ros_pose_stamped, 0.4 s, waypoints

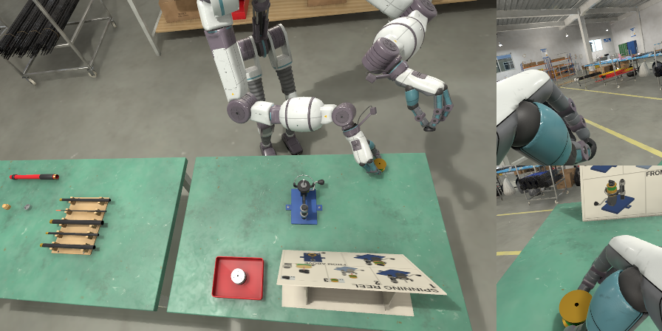R 724 164 33, 34 53 -78, 84 -54 0, 30, tips 21 23 153, 22 91 155, 8 54 93. L 771 233 327, 61 2 -79, -63 -59 -50, 4, tips 22 -47 153, 31 -69 155, 6 -73 154. Base. Camera 1130 -372 1098, -51 4 -86, 35 92 -16
right_pose: {position: {x: 0.7242, y: 0.1642, z: 0.0326}, orientation: {x: -0.827, y: -0.452, z: -0.293, w: 0.161}}
right_gripper: {position: 0.0296}
right_thumb: {thumb_x: 0.0210, thumb_y: 0.0228, thumb_z: 0.1533}
right_index: {index_x: 0.0217, index_y: 0.0913, index_z: 0.1548}
right_middle: {middle_x: 0.0084, middle_y: 0.0544, middle_z: 0.0928}
left_pose: {position: {x: 0.7706, y: 0.2328, z: 0.3273}, orientation: {x: -0.846, y: 0.425, z: -0.284, w: 0.152}}
left_gripper: {position: 0.0040}
left_thumb: {thumb_x: 0.0222, thumb_y: -0.0465, thumb_z: 0.1531}
left_index: {index_x: 0.0307, index_y: -0.0694, index_z: 0.1553}
left_middle: {middle_x: 0.0061, middle_y: -0.0726, middle_z: 0.1544}
base: {forward: 0.0000, left: 0.0000, turn_left: 0.000}

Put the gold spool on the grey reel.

right_pose: {position: {x: 0.7241, y: 0.1642, z: 0.0344}, orientation: {x: -0.827, y: -0.452, z: -0.293, w: 0.161}}
right_gripper: {position: 0.0115}
right_thumb: {thumb_x: 0.0222, thumb_y: 0.0412, thumb_z: 0.1501}
right_index: {index_x: 0.0239, index_y: 0.0739, index_z: 0.1516}
right_middle: {middle_x: 0.0085, middle_y: 0.0541, middle_z: 0.0872}
left_gripper: {position: 0.0000}
left_thumb: {thumb_x: 0.0256, thumb_y: -0.0635, thumb_z: 0.1472}
left_index: {index_x: 0.0292, index_y: -0.0555, index_z: 0.1502}
left_middle: {middle_x: 0.0066, middle_y: -0.0687, middle_z: 0.1530}
base: {forward: 0.0001, left: 0.0001, turn_left: 0.000}
